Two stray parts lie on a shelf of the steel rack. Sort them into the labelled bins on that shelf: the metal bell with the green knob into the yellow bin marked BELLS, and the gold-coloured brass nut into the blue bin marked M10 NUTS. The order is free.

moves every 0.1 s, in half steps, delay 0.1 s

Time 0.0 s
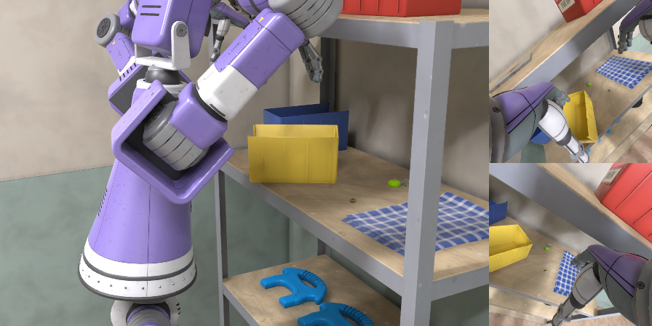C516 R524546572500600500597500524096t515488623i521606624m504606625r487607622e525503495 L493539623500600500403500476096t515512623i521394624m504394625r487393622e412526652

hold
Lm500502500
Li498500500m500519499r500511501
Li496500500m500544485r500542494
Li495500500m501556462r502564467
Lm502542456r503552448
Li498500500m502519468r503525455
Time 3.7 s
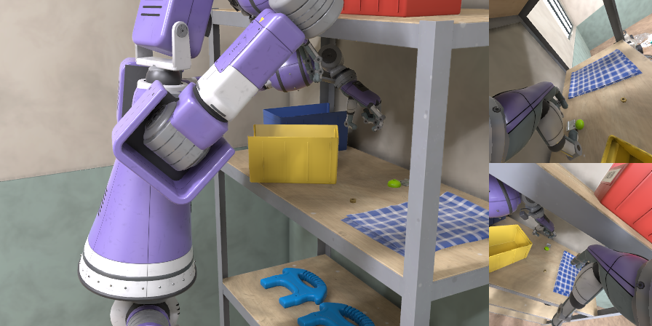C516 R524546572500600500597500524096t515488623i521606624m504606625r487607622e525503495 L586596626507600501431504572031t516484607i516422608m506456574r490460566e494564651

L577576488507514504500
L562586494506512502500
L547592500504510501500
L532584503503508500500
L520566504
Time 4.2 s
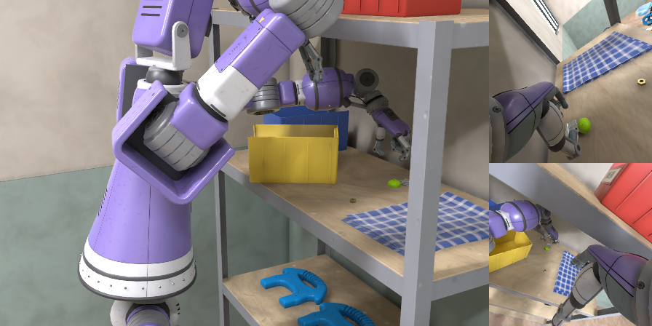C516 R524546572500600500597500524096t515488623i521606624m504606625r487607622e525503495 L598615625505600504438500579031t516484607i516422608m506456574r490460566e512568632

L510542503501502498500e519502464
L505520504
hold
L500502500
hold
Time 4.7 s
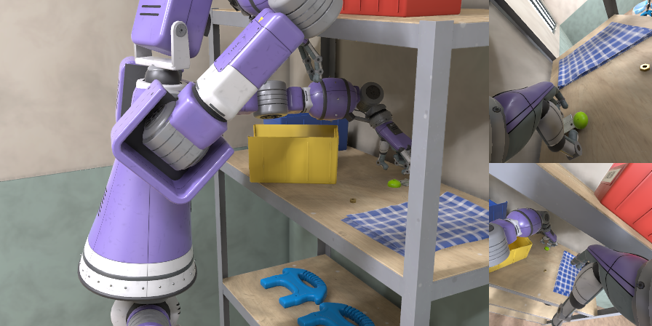C516 R524546572500600500597500524096t515488623i521606624m504606625r487607622e525503495 L600621625506600504439500579031t516484607i516422608m506456574r490460566e515568626

hold
L500502500
L500506497
L499510494
L499510494
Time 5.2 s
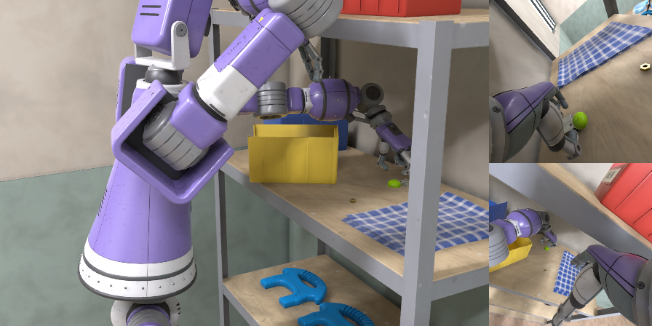C516 R524546572500600500597500524096t515488623i521606624m504606625r487607622e525503495 L600622624505600504439500579031t516484607i516422608m506456574r490460566e514569627

L501510496
L501510496
L501510496
L500510497
L500512497
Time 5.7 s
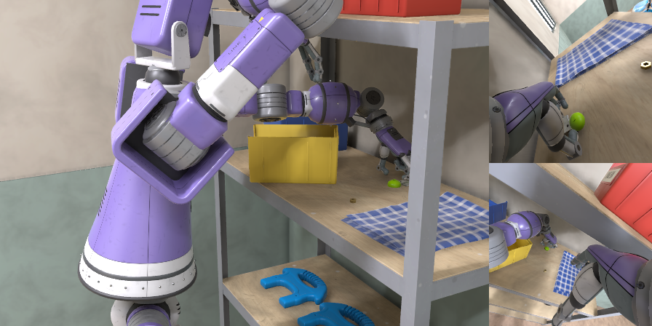C516 R524545572500600500597500524096t515488623i521606624m504606625r487607622e525503495 L600624624506600504439500579031t516484607i516422608m506456574r490460566e514571626

L500512497
L500512497
L501512498501500498500
L501510498
L500510500
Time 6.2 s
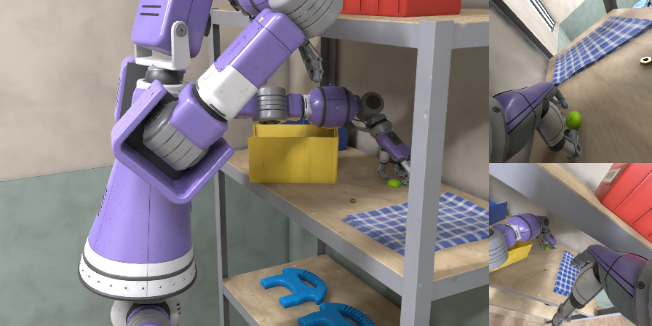C516 R524545572500600500597500524096t515488623i521606624m504606625r487607622e525503495 L600628623506600505439500579031t516484607i516422608m506456574r490460566e514572626

L500512500
L500512500
L500510500
L500512500
L500510500
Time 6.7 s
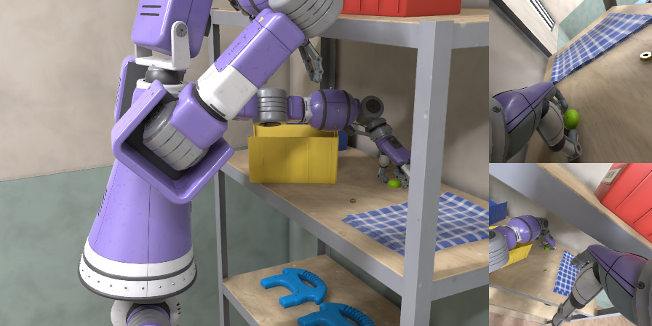C516 R524545572500600500597500524096t515488623i521606624m504606625r487607622e525503495 L600630623506600505439500579031t516484607i516422607m506456574r490460566e515573625

L500500500
hold
Lt501500500
hold
hold
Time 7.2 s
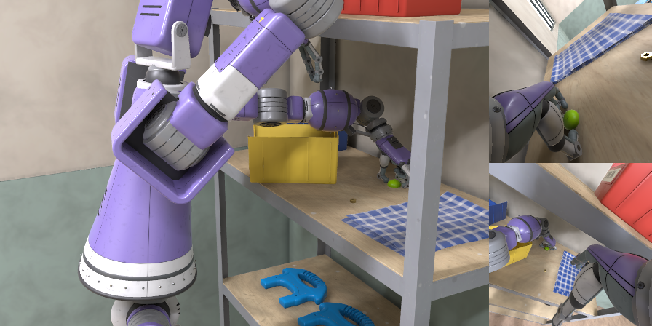C516 R524546572500600500597500524096t515488623i521606624m504606625r487607622e525503495 L600630623506600505439500579030t516484607i516422607m506456574r490460566e515573625

hold
L500500500t500497499i500504500
Lt500496499i500505500
Lt500496499
Lt501495500i501505500
Li501505500
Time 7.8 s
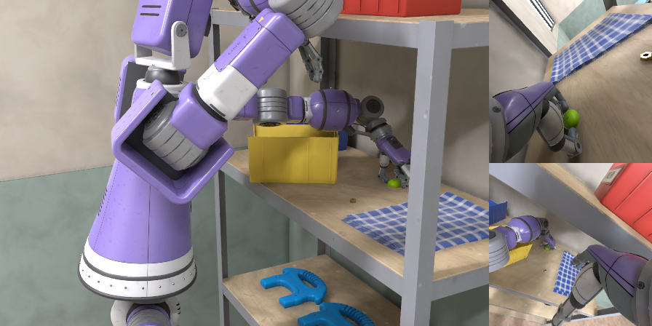C516 R524545572500600500597500524096t515488623i521606624m504606625r487607622e525503495 L600630623506600505439500579023t516480606i517427608m506456574r490460566e515573625

Li501505500
Li500505500
Lt499501499i500502499
Lt499497499i500504498m500500497r500500498
Lt500494498i501506497r500500497
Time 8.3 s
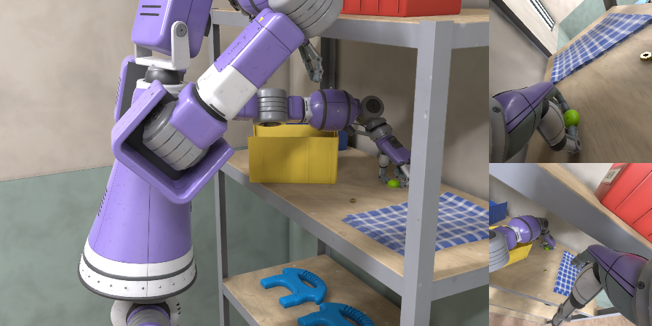C516 R524545572500600500597500524096t515488623i521606624m504606625r487607622e525503495 L600630623506600505439500579020t517479606i517432608m506456574r490460566e515573625

Lm500500497
Lt501492498i501509498m500500497r500500497
Lm500500497r500500497
Lm500500497
Lm500500497r500500497
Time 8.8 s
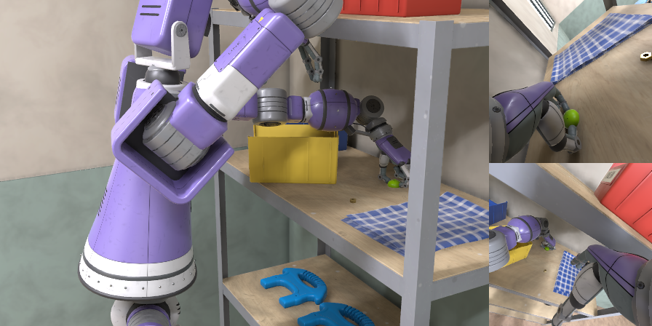C516 R524545572500600500597500524096t515488623i521606624m504606625r487607622e525503495 L600629623506600505439500579019t517477607i517432608m506456569r490460561e515573625

L499498502
L499486502m500500497r500499497
L499468502
L494446501498498499500i502509496m500500497r500499498
L487428503498494499500
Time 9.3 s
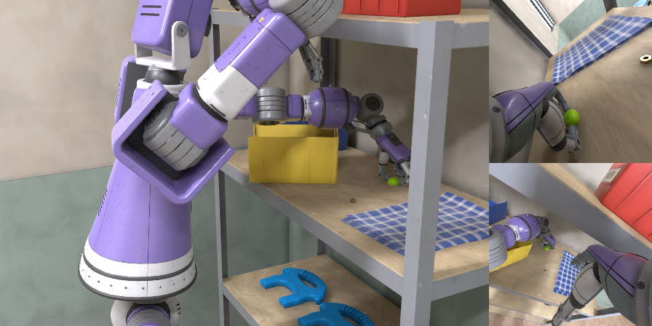C516 R524545572500600500597500524096t515488623i521606624m504606625r487607622e525503495 L600625623506600505439500579019t517477607i517432609m506456565r490459558e512572629

L475414508497492497500m500499498r500499499
L463408513494490498500
L445414519494488498500e436476577
L430420525494486498500r499499499
L419436529494486498500
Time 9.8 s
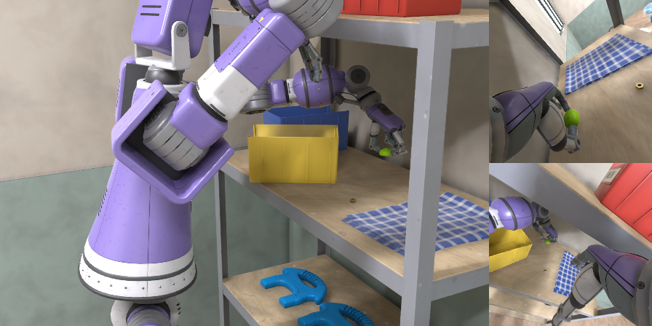C516 R524546572500600500597500524096t515488623i521606624m504606625r487607622e525503495 L588601627509600502431504572019t517477607i518432608m506455563r490458556e497566648

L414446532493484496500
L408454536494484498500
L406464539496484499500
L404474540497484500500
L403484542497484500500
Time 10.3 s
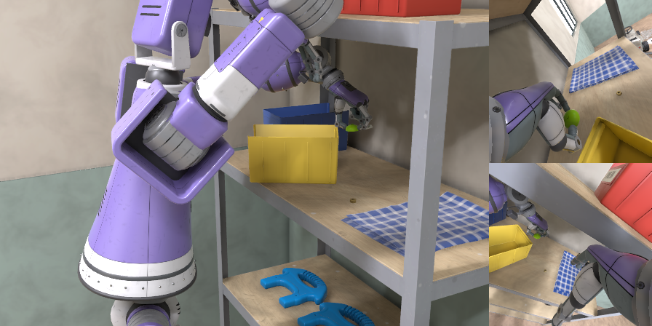C516 R524545572500600500597500524096t515488623i521606624m504606625r487607622e525503495 L567591635511599500422509562019t517477607i518432608m506455563r489457556e472564663

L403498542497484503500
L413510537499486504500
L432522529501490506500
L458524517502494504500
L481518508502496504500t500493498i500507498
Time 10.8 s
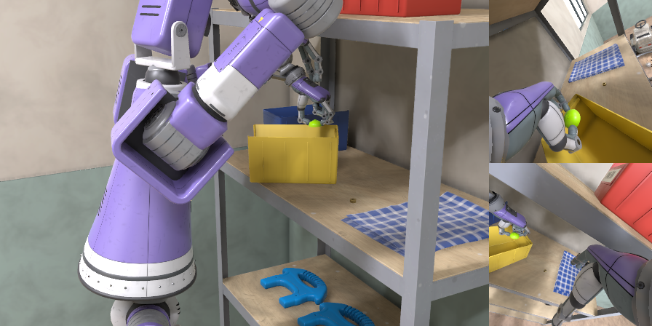C516 R523545572500600500597500524096t515488623i521606624m504606625r487607622e525503495 L546592644509600501415507553011t517472605i519438605m506455563r489457556e450562667

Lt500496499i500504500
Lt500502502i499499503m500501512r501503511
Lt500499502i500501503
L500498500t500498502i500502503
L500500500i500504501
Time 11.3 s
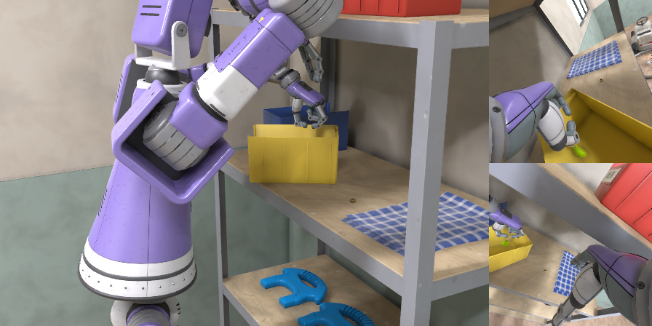C516 R524545572500600500597500524096t515488623i521606624m504606625r487607622e525503495 L544594645508600502414506551005t517469606i518441608m506457573r490460565e449562667

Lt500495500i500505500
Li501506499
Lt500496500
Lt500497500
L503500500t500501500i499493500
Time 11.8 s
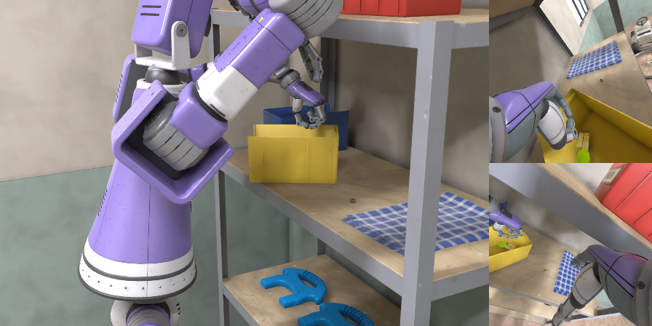C516 R524545572500600500597500524096t515488623i521606624m504606625r487607622e525503495 L544594645508600502414506551000t517463607i519449608m506456574r490460566e449562667

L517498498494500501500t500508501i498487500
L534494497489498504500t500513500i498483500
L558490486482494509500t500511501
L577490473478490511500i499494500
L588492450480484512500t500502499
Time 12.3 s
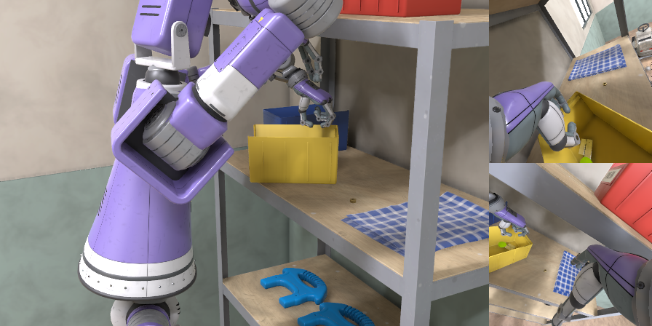C516 R523545572500600500597500524096t515488623i521606624m504606625r487607622e525503495 L553592642504600492413507549015t517474607i517432608m506456575r490460566e463564666

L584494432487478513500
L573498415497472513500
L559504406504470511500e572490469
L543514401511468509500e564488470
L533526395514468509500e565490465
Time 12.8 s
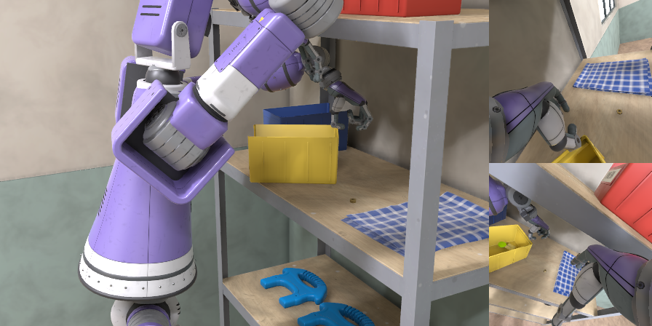C516 R524545572500600500597500523096t515488623i521606624m504606625r487607622e524503495 L571592623495599486404499528017t517475606i517431608m506456575r490460566e484564658

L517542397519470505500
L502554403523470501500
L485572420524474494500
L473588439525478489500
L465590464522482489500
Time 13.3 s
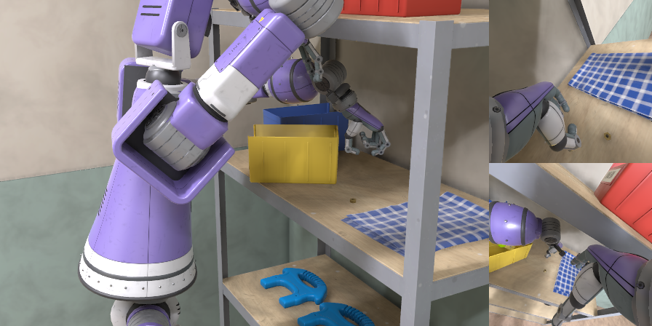C516 R524545572500600500597500524096t515488623i521606624m504606625r487607622e525503495 L573606599496600503400496502017t517475606i517431608m506456575r490460566e496567649

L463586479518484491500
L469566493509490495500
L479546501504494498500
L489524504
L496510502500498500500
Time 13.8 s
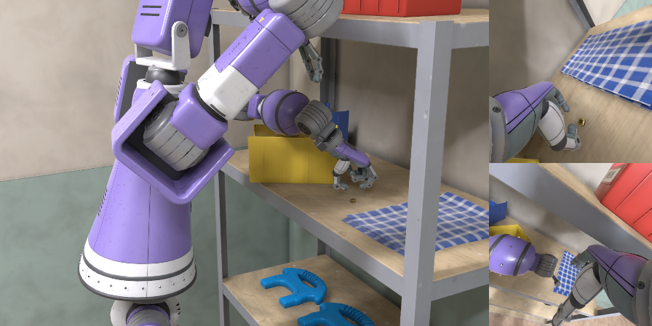C516 R524545572500600500597500524096t515488623i521606624m504606625r487607622e525503495 L565624596500599514400502491017t517475606i517431608m506456575r490460566e495575648

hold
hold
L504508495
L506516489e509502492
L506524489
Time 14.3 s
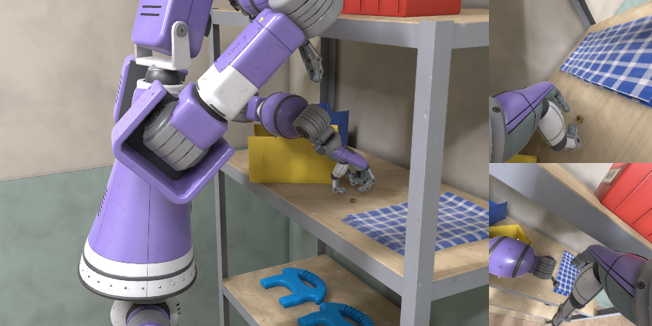C516 R524545572500600500597500524096t515488623i521606624m504606625r487607622e525503495 L565625595500599514400502491017t517475606i517431608m506456575r490460566e496576647

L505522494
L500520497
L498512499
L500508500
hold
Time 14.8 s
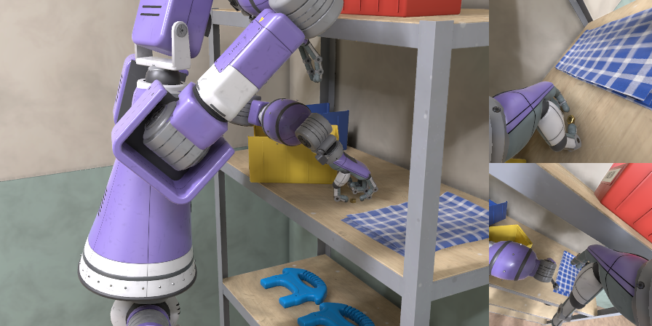C516 R524545572500600500597500524096t515488623i521606624m504606625r487607622e525503495 L566630594500599514400502491017t517475606i517431608m506456575r490460566e496578647

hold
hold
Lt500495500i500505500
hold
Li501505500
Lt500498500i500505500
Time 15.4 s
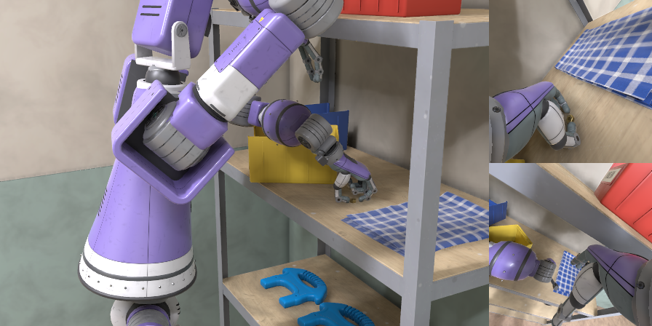C516 R524546572500600500597500524096t515488623i521606624m504606625r487607622e525503495 L566630594500599514400502491010t517471606i518436607m506456575r490460566e496578647

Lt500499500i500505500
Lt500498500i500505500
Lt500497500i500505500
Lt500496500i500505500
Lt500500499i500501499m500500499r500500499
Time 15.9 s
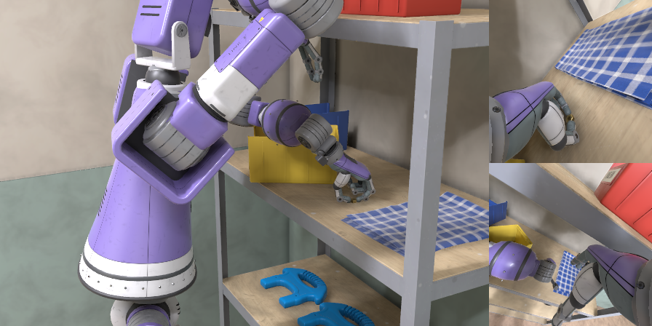C516 R524545572500600500597500524096t515488623i521606624m504606625r487607622e525503495 L566630594501599514400502491005t517468607i518441608m506456575r490460566e496578647

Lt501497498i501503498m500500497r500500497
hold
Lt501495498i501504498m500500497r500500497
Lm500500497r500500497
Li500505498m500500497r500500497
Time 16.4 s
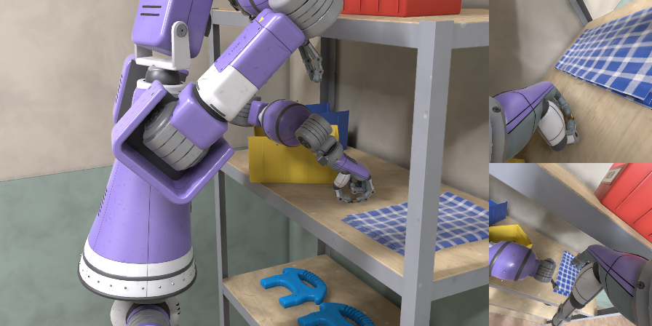C516 R524545572500600500597500524096t515488623i521606624m504606625r487607622e525503495 L566630594500599514400502491004t518467606i519441607m506456570r490460562e496578647

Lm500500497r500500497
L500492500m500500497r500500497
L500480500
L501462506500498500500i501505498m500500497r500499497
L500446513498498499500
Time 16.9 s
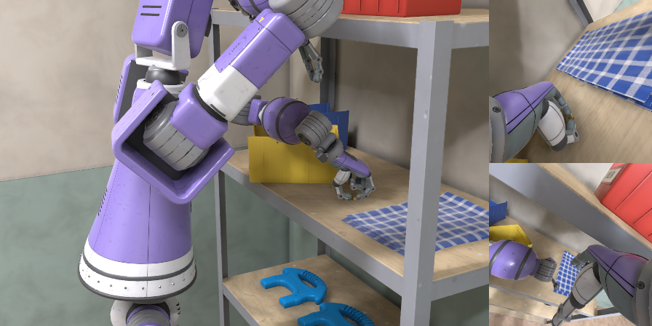C516 R524545572500600500597500524096t515488623i521606624m504606625r487607622e525503495 L566624595500599514400502490004t518467606i518441608m506456566r490459558e496576647

L500428526498498496500m500500497
L499416538496498492500m500499498r500499499e476456529
L499414554496496492500
L498418568496496489500
L497428576496498489500m500500499r499498499
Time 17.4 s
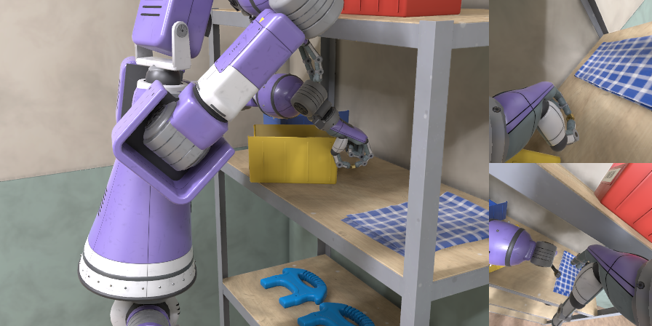C516 R524545572500600500597500524096t515488623i521606624m504606625r487607622e525503495 L566604608508599511401510488004t518467606i518441608m506455563r490458556e489567655

L497434586496498489500
L496442593495496491500
L494450599495496491500
L491458602496496492500
L491468602497494495500e437484520
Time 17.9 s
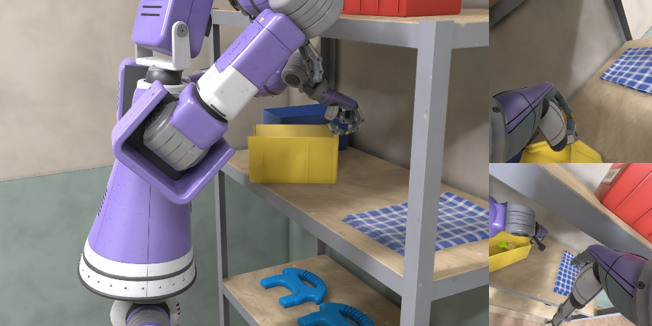C516 R524545572500600500597500524096t515488623i521606624m504606625r487607622e525503495 L565591630515599508403516485004t518467606i518441608m506455562r489456555e472562663

L491474602497494495500e443484515
L491478605497494495500
L489488605497494497500
L488490609497494497500
L487494606496494499500
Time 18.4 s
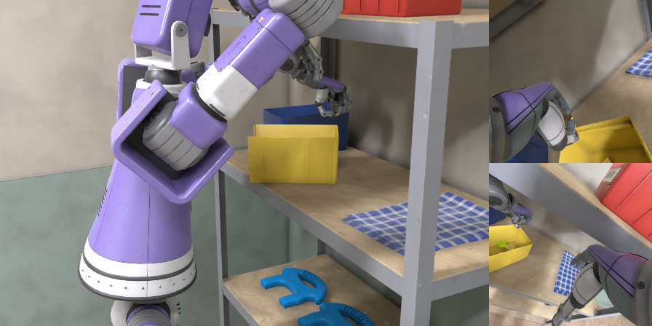C516 R524546572500600500597500524096t515488623i521606624m504606625r487607622e525503495 L563586657519598505404519479004t518467606i518441608m506455562r489456555e459560666

L488496609496492499500
L487500606496492499500
L486506608496492502500
L483508608495494503500
L483510608495492503500
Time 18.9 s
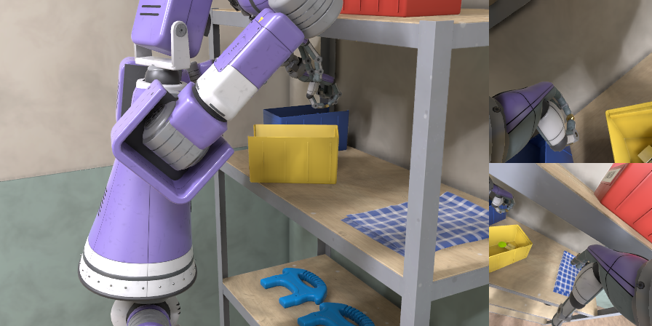C516 R524545572500600500597500524096t515488623i521606624m504606625r487607622e525503495 L559586685517598501405517472004t518467606i518441608m506455562r489456555e456560667

L483516603495492503500
L481522598495492506500e527496496
L481526586495492506500
L485522565495494506500
L488518542496496505500
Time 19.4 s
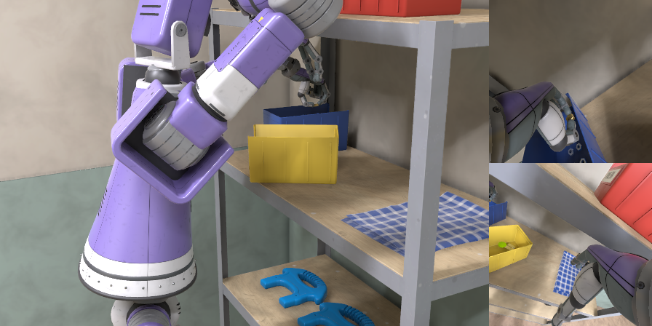C516 R524546572500600500597500524096t515488623i521606624m504606625r487607622e525503495 L554592709512599496407510465004t518467606i518441608m506455562r489456555e463560666

L496506517
L499502504502498501500
hold
hold
L495516509496498505500
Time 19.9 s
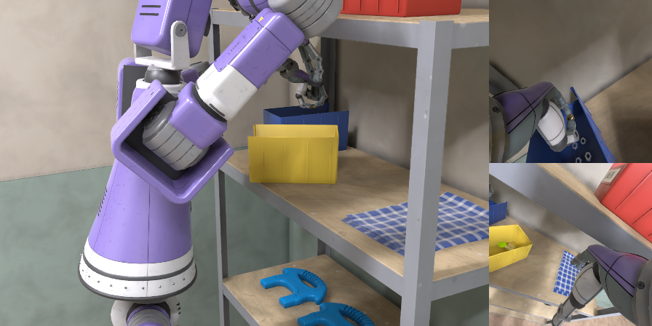C516 R524545572500600500597500524096t515488623i521606624m504606625r487607622e525503495 L553593711512599496407510464004t518467606i518441608m506455562r489456555e464560665

L489536517495496509500
L483562517490496515500
L482580509485496519500
L488590498485496519500
L495588491487496515500
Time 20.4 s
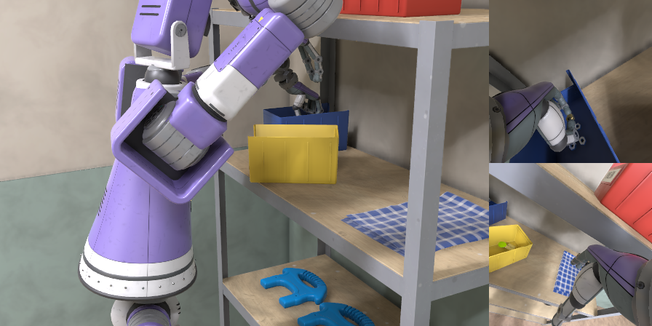C516 R524546572500600500597500524096t515488623i521606624m504606625r487607622e525503495 L549609713499599487408494461004t518467606i518441608m506455562r489456555e472563663

L502580488490496510500
L503566490493496505500
L506554492
L505542497499498502500
L505532497
